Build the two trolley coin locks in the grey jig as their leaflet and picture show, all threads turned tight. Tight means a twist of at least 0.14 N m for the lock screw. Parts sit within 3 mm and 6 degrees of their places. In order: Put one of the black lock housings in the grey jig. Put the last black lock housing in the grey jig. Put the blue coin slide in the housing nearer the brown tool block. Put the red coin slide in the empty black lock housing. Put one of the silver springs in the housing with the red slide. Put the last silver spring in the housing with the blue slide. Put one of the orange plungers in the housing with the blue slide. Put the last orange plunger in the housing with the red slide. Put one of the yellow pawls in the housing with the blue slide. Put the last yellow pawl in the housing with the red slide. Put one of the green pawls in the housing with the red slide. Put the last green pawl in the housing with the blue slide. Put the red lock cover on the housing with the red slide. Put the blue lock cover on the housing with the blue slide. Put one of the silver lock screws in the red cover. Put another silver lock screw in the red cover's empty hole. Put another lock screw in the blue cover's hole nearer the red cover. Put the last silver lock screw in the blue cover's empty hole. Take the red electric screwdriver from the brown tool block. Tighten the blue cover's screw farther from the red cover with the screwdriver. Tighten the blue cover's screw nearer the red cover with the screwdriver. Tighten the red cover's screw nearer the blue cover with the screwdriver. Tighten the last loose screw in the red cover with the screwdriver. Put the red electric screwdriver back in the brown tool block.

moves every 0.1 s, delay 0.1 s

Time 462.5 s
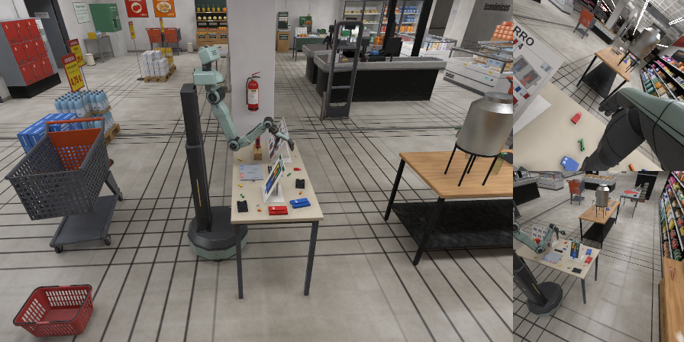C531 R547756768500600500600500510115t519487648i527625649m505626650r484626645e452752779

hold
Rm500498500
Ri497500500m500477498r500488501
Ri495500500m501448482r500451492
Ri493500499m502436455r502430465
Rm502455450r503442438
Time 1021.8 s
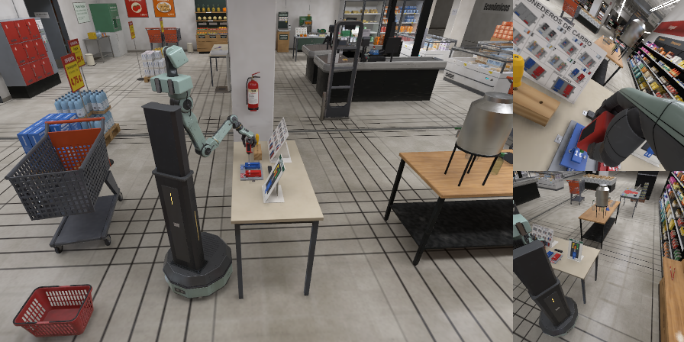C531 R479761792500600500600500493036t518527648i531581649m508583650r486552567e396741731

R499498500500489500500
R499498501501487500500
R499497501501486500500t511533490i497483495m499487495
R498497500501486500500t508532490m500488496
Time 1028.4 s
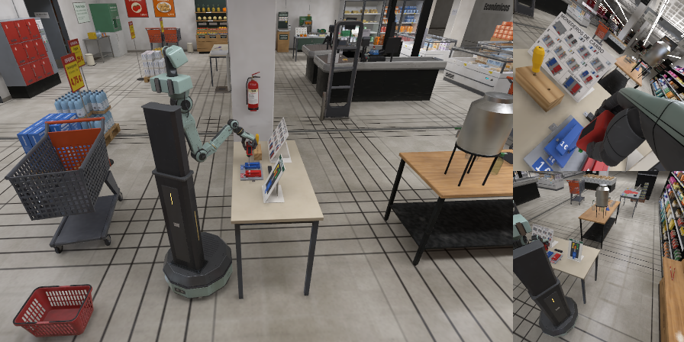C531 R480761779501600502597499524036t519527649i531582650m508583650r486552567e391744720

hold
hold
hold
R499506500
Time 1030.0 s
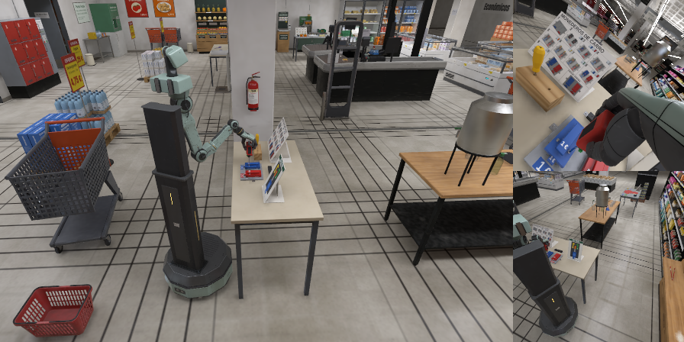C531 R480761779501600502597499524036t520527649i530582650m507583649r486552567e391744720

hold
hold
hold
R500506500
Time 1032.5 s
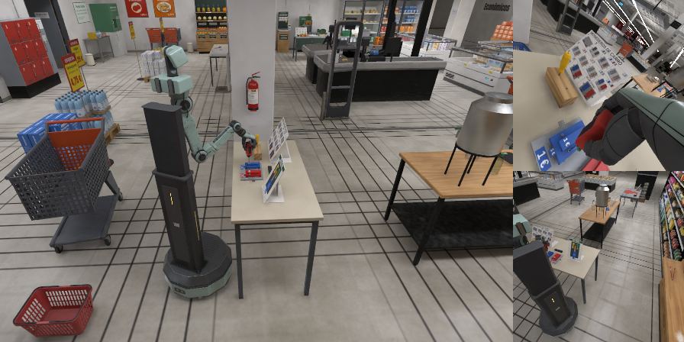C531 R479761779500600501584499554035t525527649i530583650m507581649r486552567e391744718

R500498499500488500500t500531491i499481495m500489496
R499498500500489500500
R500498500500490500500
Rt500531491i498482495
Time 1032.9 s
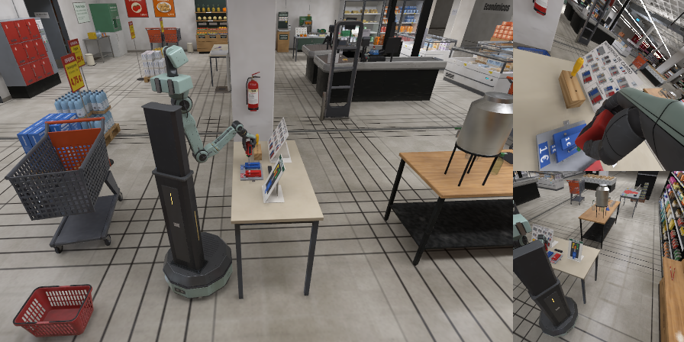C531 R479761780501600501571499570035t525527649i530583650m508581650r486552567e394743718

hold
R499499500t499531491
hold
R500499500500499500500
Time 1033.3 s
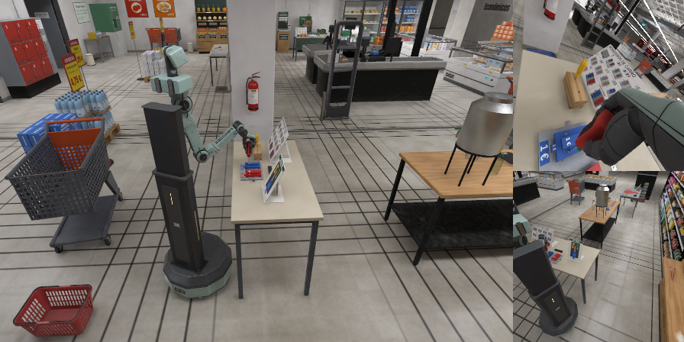C531 R479761780500600501569499572035t523527649i530583650m508581650r486552567e394743718

R500499500
Rt500531491i499482495m500487495
hold
hold
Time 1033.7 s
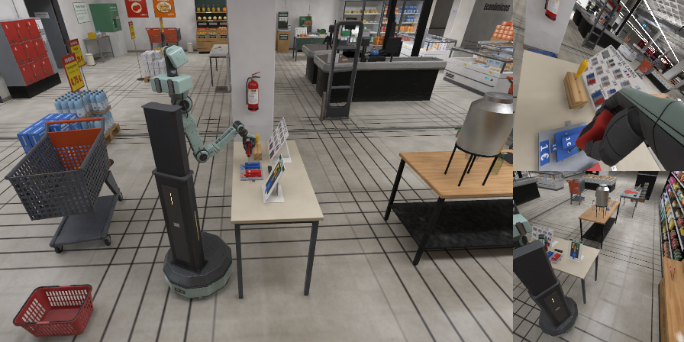C531 R479761780500600501568499573036t522527649i530583650m508582650r486552567e394743718

R500498500
R500497500
R500495499t500531491i498483495
R499493499
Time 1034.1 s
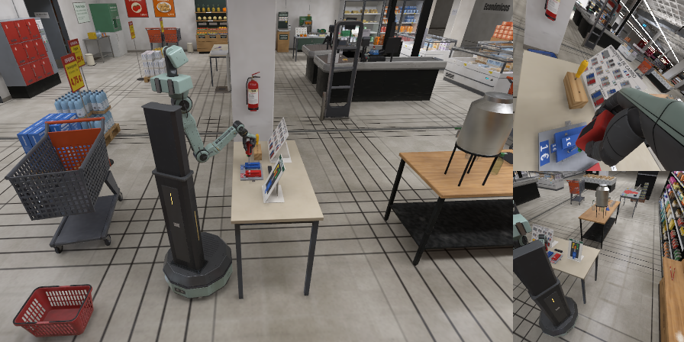C531 R479760780500600501568499573036t521527649i531582650m508582650r486552567e395743718

R499491500
R500490499
R500490495500502500500
R501491489500503500500
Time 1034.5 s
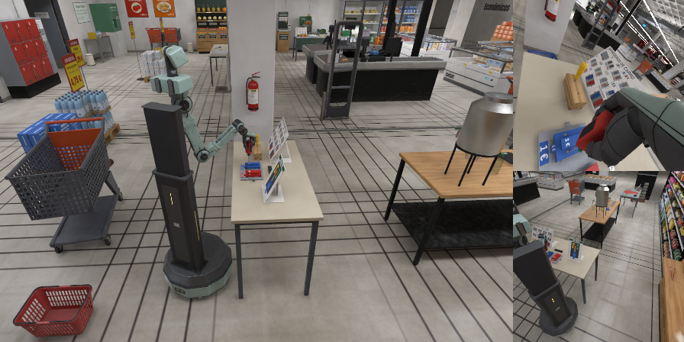C531 R479757779500600501569499573036t520527649i531582650m508583650r486552567e396743719

R501494480500505500500
R501497472500506500500
R501499470500506500500
R502499473500505500500
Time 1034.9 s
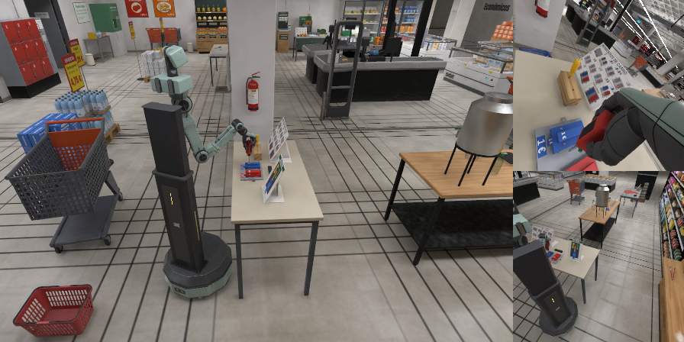C531 R480755771501600501573499568036t519527649i531582650m508583650r486552567e394743716

R502499477499505500500
R501500483499504500500
R500502491
R500504497
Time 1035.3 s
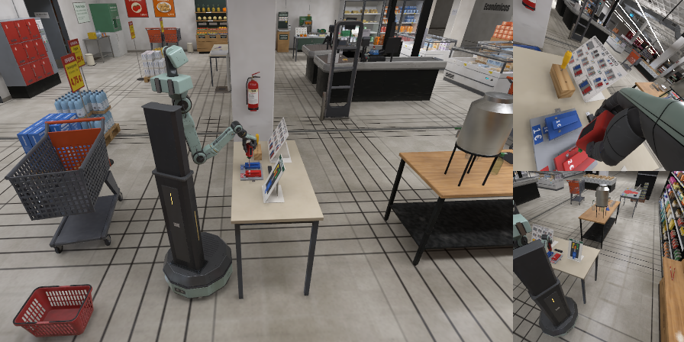C531 R481755760501600501578499562036t519527649i531582650m508583650r486552567e391744713

R500503499
hold
hold
hold
R499499500
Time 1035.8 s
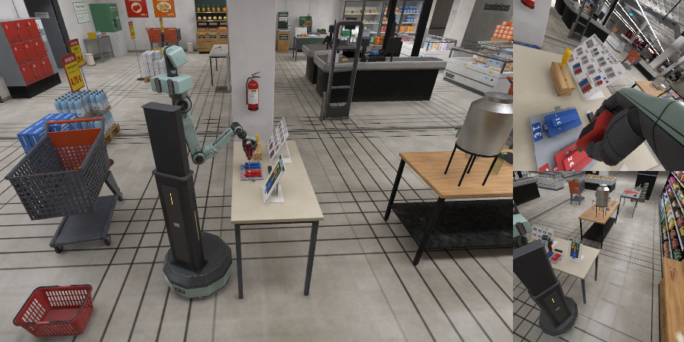C531 R481757760501600501578499562036t519527649i531582650m508583650r486552567e390744713

hold
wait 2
R500502499
R500504499
R500504499
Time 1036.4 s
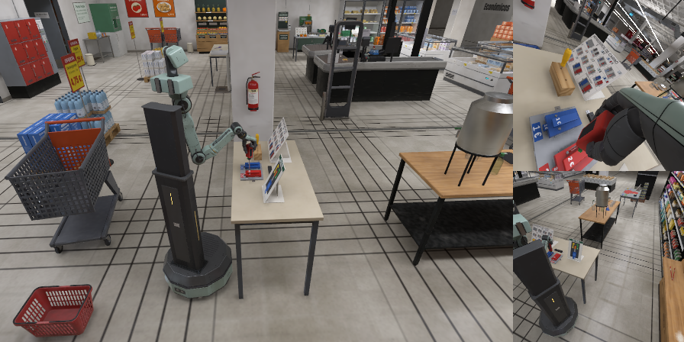C531 R481757760501600501578499562036t519527649i531582650m508583650r486552567e390744713

R500504500
R500504500
R500504500
R500504500
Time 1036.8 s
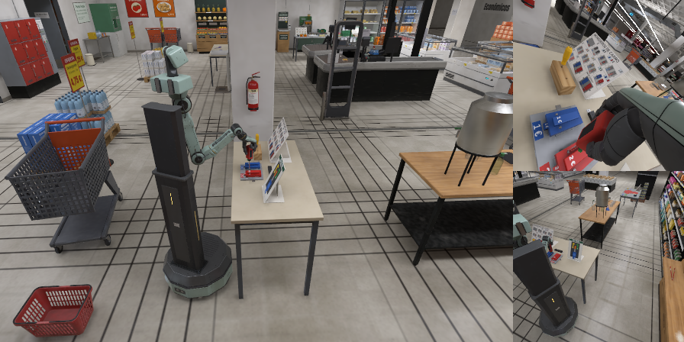C531 R481760760501600501578499562036t519527649i531582650m508583650r486552567e388745712

R499504500
R499506500
R500507500
R500507500
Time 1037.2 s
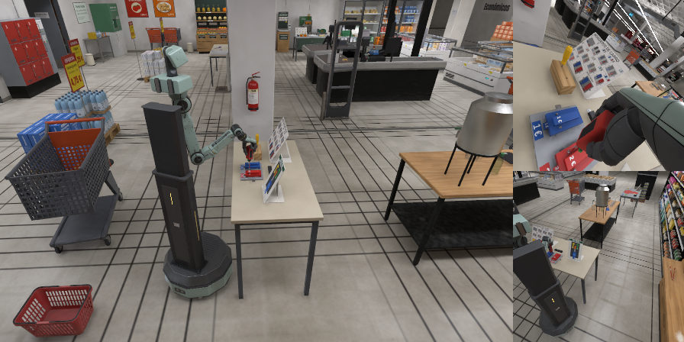C531 R481760760501600501578498562036t519527649i531582650m508583650r486552567e388745712

hold
Rt505530491i498484496m499485495
R499507499
hold
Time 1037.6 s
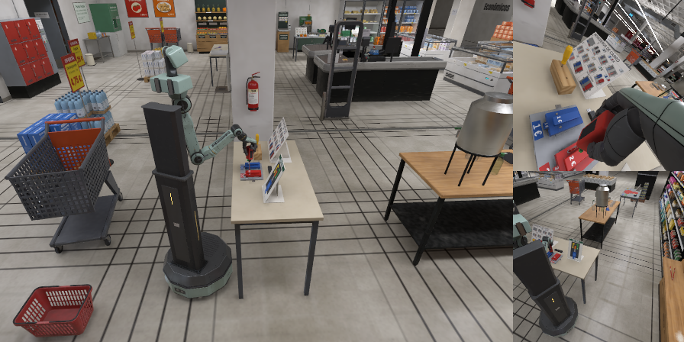C531 R481761760501600501578499562035t517528649i531582650m508583650r486552567e388745712

R499507500
Rt506531491
hold
hold
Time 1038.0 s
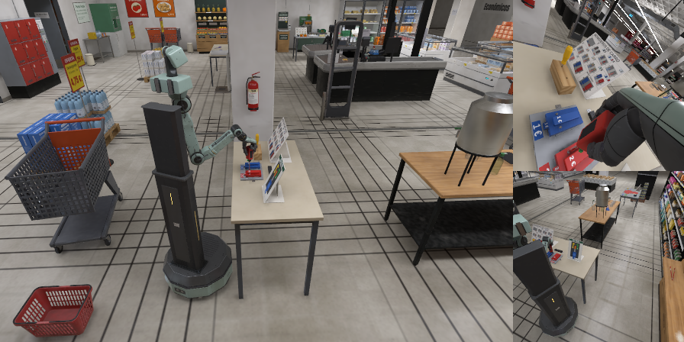C531 R481761760501600501578498562036t518528648i531581650m508583650r486552567e388745712

hold
hold
hold
hold
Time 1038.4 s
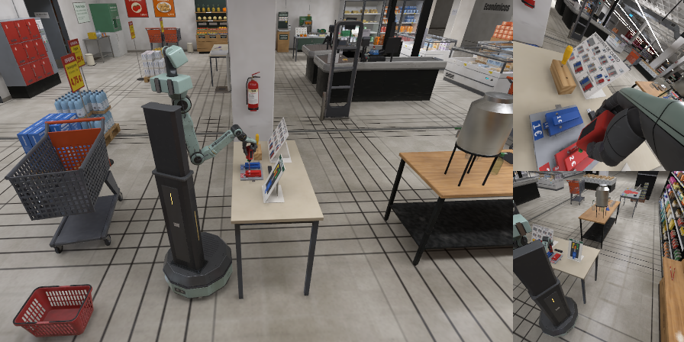C531 R481761760501600501578498562036t518527649i531582650m508583650r486552567e388745712

hold
hold
hold
hold
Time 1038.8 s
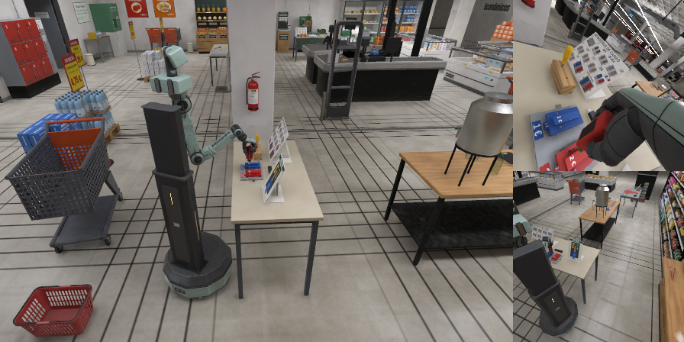C531 R481761760501600501578498562036t518527649i531582650m508583650r486552567e388745712

hold
R500506500t507531491
hold
R499506499
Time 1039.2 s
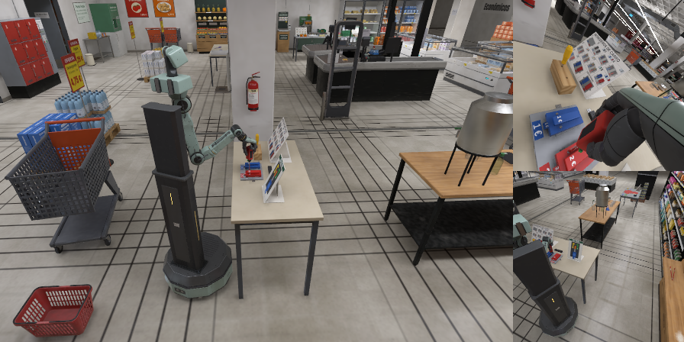C531 R481761760501600501578498562036t519527649i531582650m508583650r486552567e388745712

hold
hold
R500506500
hold
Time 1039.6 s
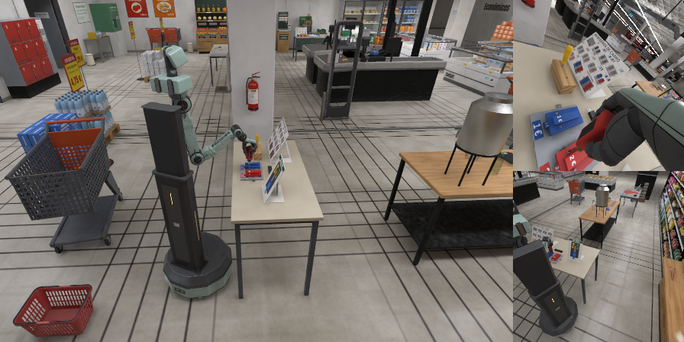C531 R481761760501600501578498562036t520527649i531582650m508583650r486552567e388745712

hold
R499506500
hold
hold
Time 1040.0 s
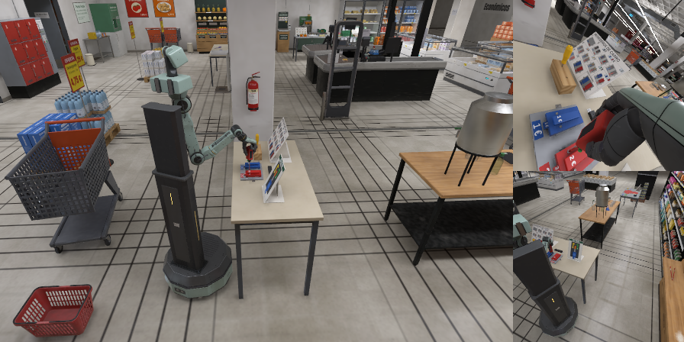C531 R481761760501600501578498562036t520527649i531582650m508583650r486552567e388745712

hold
R500506500
Rt504531491i498484495
hold
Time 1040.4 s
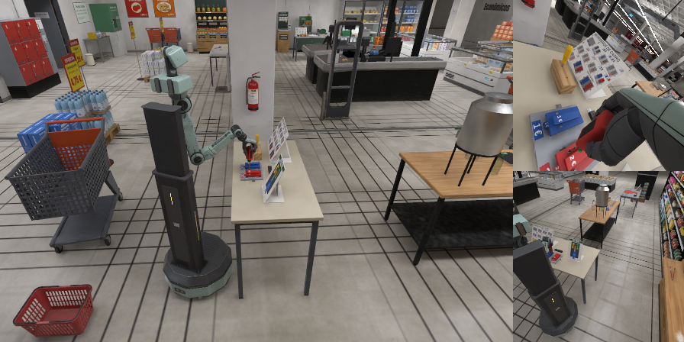C531 R481762760501600501578498562036t520527649i531582650m508583650r486552567e388745712

hold
R499506500
hold
hold
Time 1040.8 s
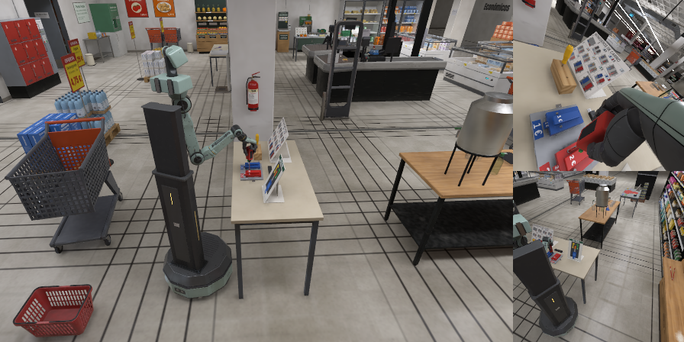C531 R481762760501600501578498563035t517527648i531581649m508583650r486552567e388745712

Rt510532491i498486496
hold
hold
hold
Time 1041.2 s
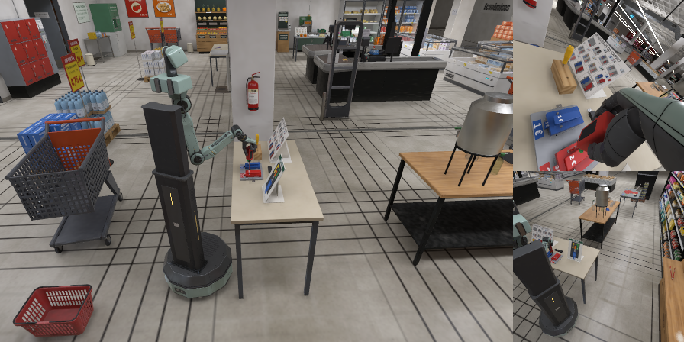C531 R481762760502600501578498563035t516527648i531580649m509583650r486552567e388745712

hold
Rt510532491
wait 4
Rt511532491
hold
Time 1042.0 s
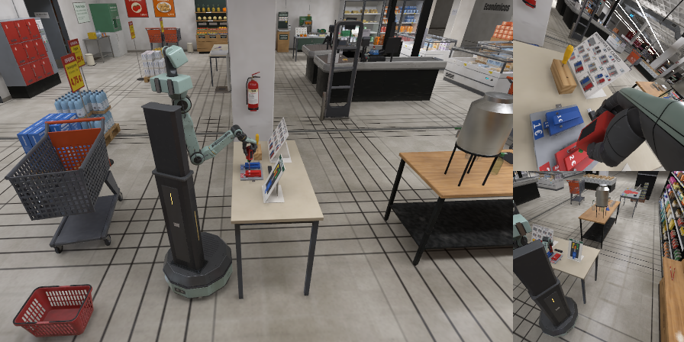C531 R481762760501600501578498563036t517527649i531580649m508583650r486552567e388745712

hold
hold
hold
R500506499
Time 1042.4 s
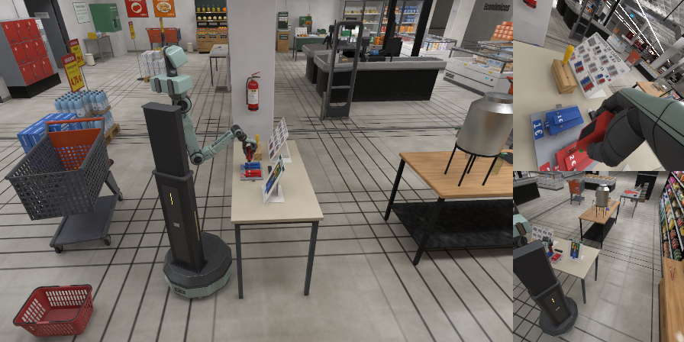C531 R481762760501600501577499563036t517527648i531580649m509583650r486552567e388745712

Rt514532490m498484494
hold
R500506499500503500500t516533490m498483494
hold
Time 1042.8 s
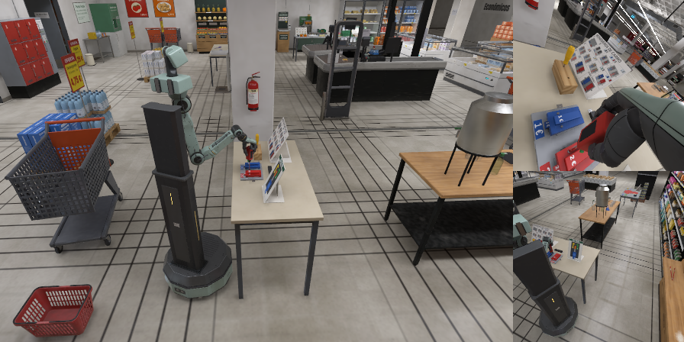C531 R481762760501600501577498564036t515527648i531579649m509584649r486553567e388745712

R500507500
hold
Rt517533490
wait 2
R500503499500501501500t518533490
R500500499500498500500
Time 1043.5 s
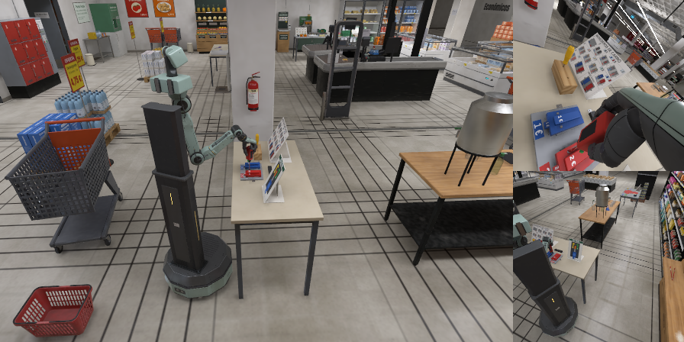C531 R481762760501600501577498564036t516527648i531579649m509584649r486553567e388745712

R500499500500493500500
R499499501500488500500
R499499500500486500500
R498498500500485500500
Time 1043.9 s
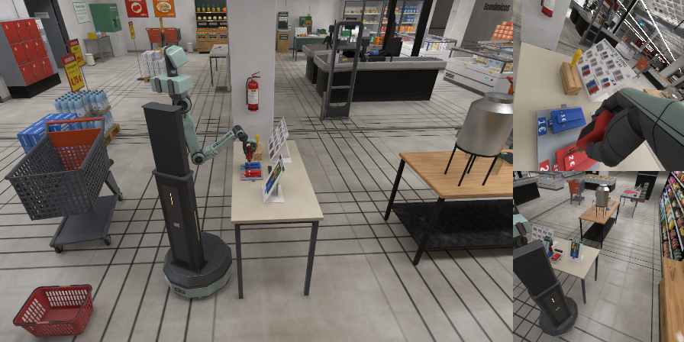C531 R481762760501600501565499576036t522527649i531581650m508582649r486552567e391744712

R499498501500486500500t510533490i497484496m499487495
R499498501500489500500
R499498500500490501500t504532491m499489496
R499498499500489501500t501531491i499482495
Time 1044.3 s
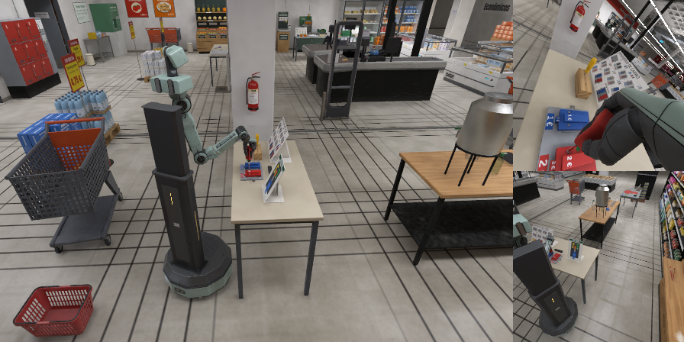C531 R480761760501600501550499587035t529527649i530583650m508580649r486552567e395744713

R500498500500490500500
R499498500500491500500t498531491m500490496
R499499500500494501500
Rt498531491
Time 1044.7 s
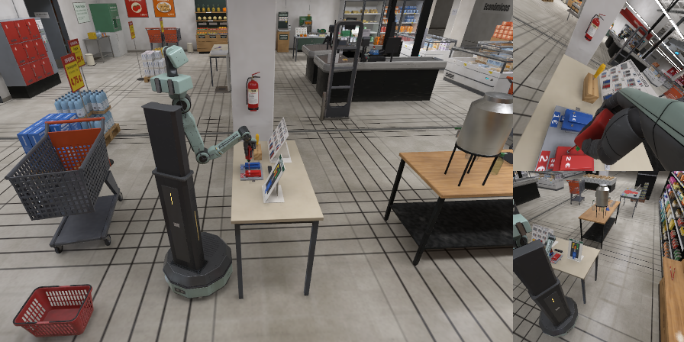C531 R480761760501600501535499594035t529527649i530583650m507580649r486552567e399743713

R500499500
Rt498531491
hold
hold
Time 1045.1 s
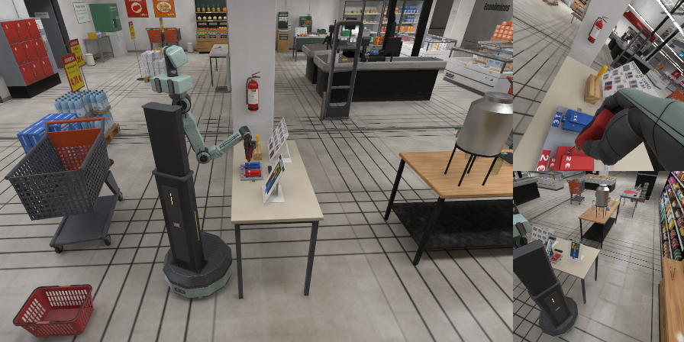C531 R480761760500600501534499594035t525527649i531583650m507581649r486552567e400742713

R500498500t499531490m500488495
R500497500
R499495500
R499493500t499531491i498483495m499487495
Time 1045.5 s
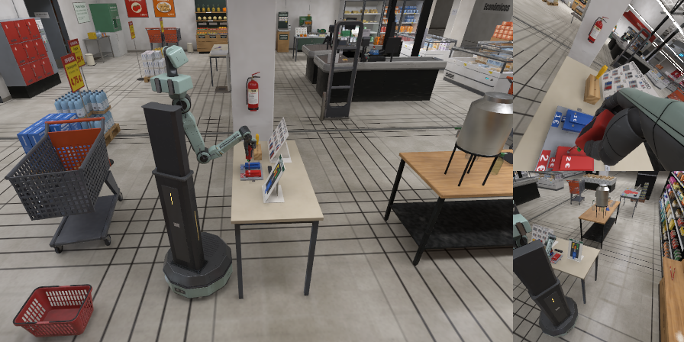C531 R480761760500600501534499594035t523527649i531583650m508582650r486552567e400742713

R500491500
R500491500
R500492499500502499500
R500494498500504499500
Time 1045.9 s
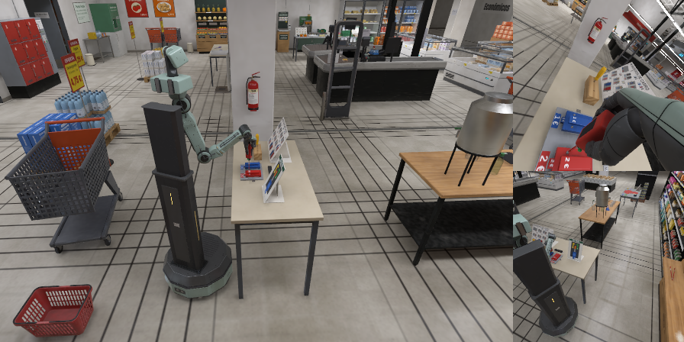C531 R480757760500600501534499594036t521527649i530582650m507582650r486552567e401742713

R500495496500507500500
R500495493500510500500
R501497490500513500500
R501498487500515500500
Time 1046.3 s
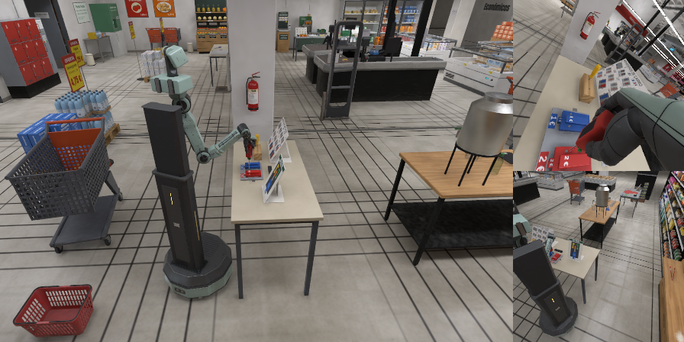C531 R480755758501600501546499589036t521527649i530582650m507582650r486552567e398743713

R501498486500515500500
R501499487500515500500
R501499489499514500500t500531491
R500499490499512500500
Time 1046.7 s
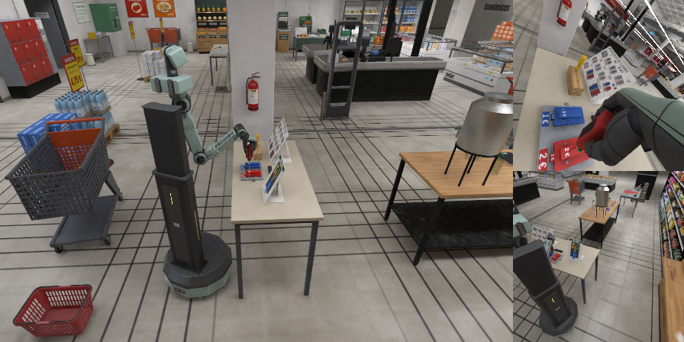C531 R481755752501600501563499578036t521527649i530582650m507582650r486552567e394744711

R500499492500510500500
R501499493500509500500
R500499494500507500500
R500500495499506500500
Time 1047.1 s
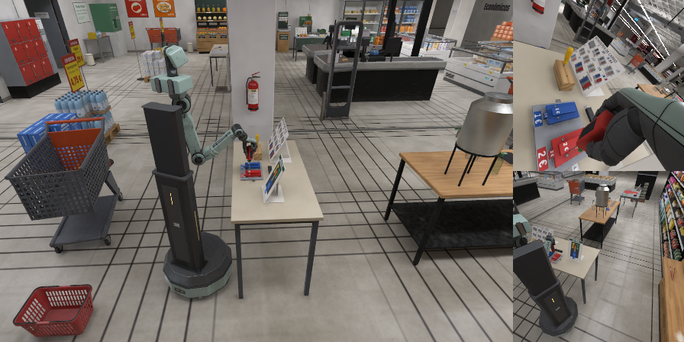C531 R481755748500600501576499565036t519527649i530582650m507583650r486552567e390744711

R500502497
R500504499
hold
hold
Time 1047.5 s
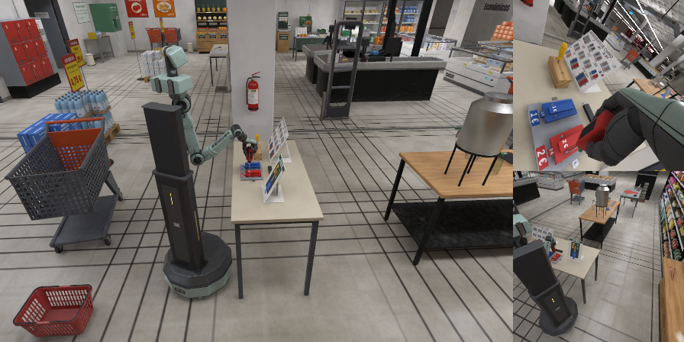C531 R481757747500600500579500562036t519527649i530582650m507583650r486552567e389745711

hold
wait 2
R499501501
R499504501
R499505500
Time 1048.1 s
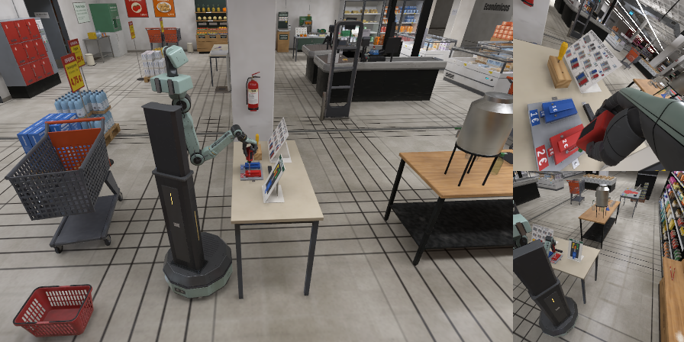C531 R481757747500600500578500562036t519527649i530582650m507583650r486552567e388745710

R499504499
R500504500
R500504500
R500504500
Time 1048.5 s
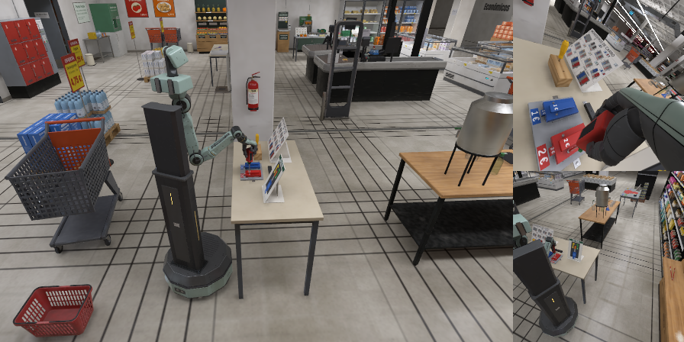C531 R481760747500600500578500562036t519527649i530582650m507583650r486552567e387745710

R500504500
R499505500t500531491i499484496m500486495
R499507500
R500507500500500500500
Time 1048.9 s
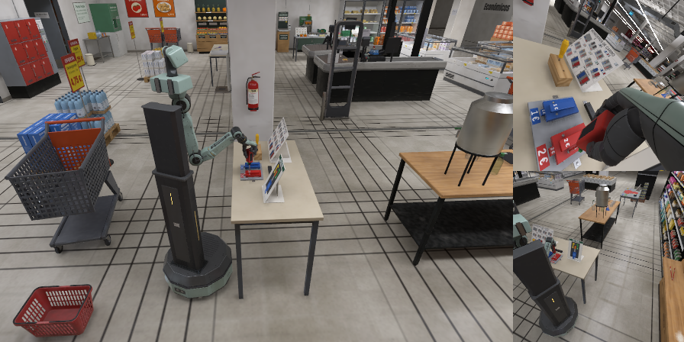C531 R481760747501600500578499562036t518528649i531582650m507583650r486552567e386745710

hold
Rt505530491i498486496m499484494
hold
R499507500
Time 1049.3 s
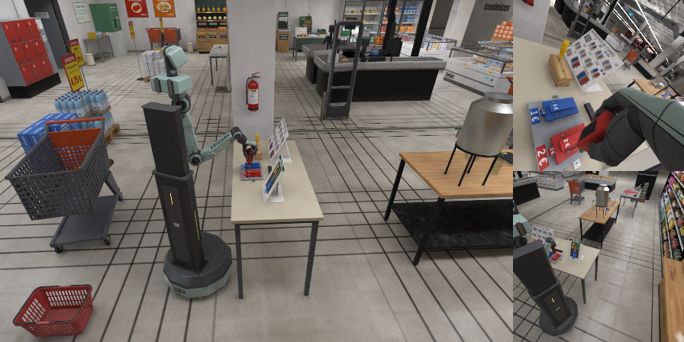C531 R481761747501600501578499562035t516528648i531581650m508584650r486552567e386745710

Rt506531491m499484495
hold
hold
R500506500
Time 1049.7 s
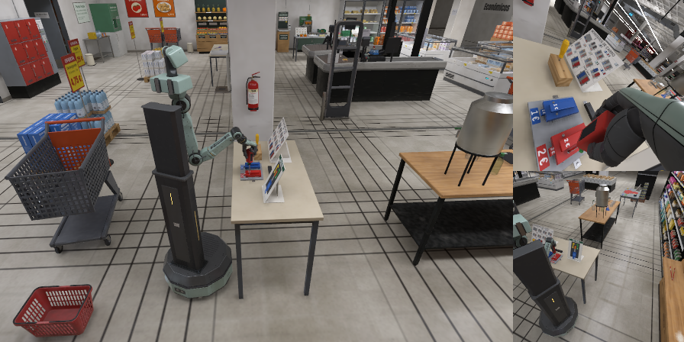C531 R481761747501600500578499562036t517527648i531581650m508583649r486552567e386745710

hold
hold
hold
hold
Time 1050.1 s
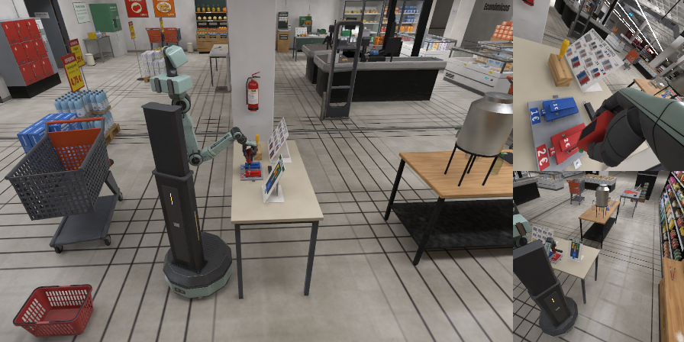C531 R481761747501600500578499562036t517527648i531581650m508583650r486552567e386745710

Rt507531491
R500506500
hold
hold
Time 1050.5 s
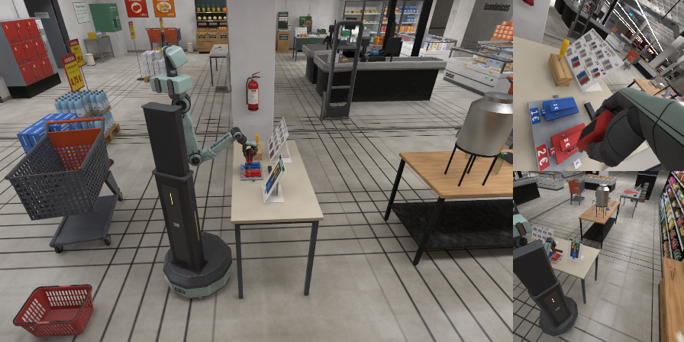C531 R481761747501600500578499562036t518527648i531581650m508583649r486552567e386745710

hold
hold
hold
R499506500
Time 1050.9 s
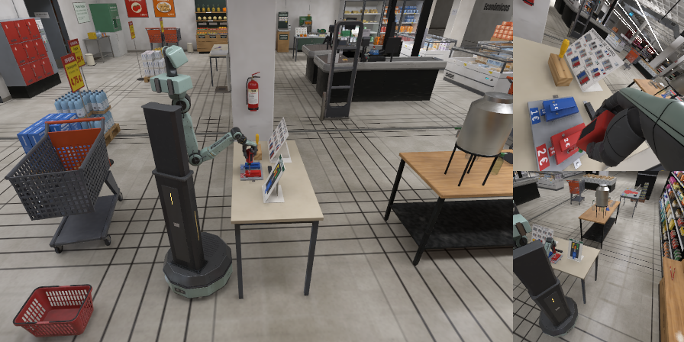C531 R481761747501600500578499562036t519527648i531581650m508583649r486552567e386745710

hold
hold
hold
hold
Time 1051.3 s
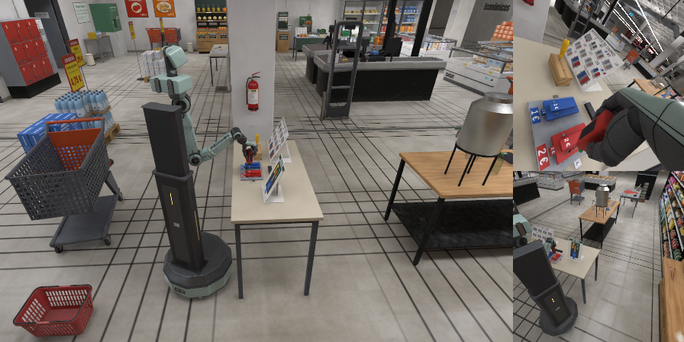C531 R481761747501600500578499562036t519527648i531581650m508583649r486552567e386745710

hold
R500506500
hold
hold
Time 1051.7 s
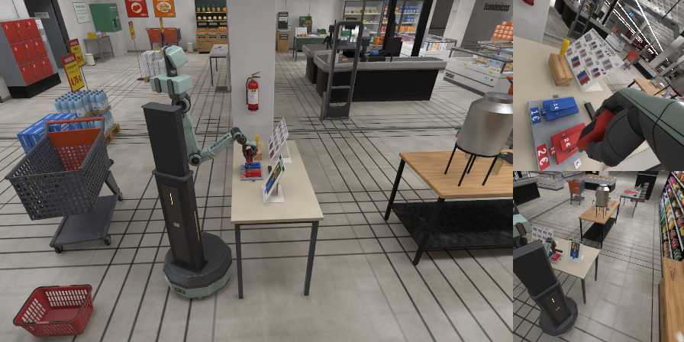C531 R481762747501600500578499562036t519527648i531581650m508583649r486552567e386745710

hold
hold
hold
hold
